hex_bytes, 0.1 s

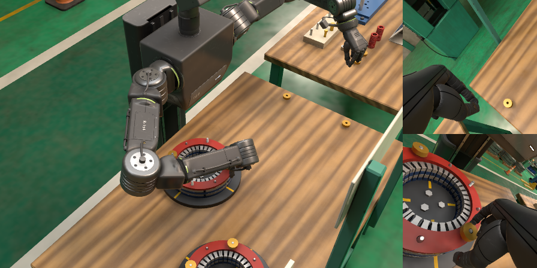R 78 1092 892, 0 100 0, -18 0 98, 30, tips 12 12 104, 12 72 105, 6 37 62, -8 34 55, -18 33 50. L 492 934 1218, 0 100 -1, -58 1 82, 0, tips 12 -35 104, 15 -44 106, 5 -37 57, -8 -34 51, -18 -34 46. Base. Camera 1172, -1 72 69, 100 1 0

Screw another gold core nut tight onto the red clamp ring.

7887C6800800800800CF38008008008017F2800800800800800800800800800800800800800800800800FFF800800800800800800800800800800800800800800800800800800
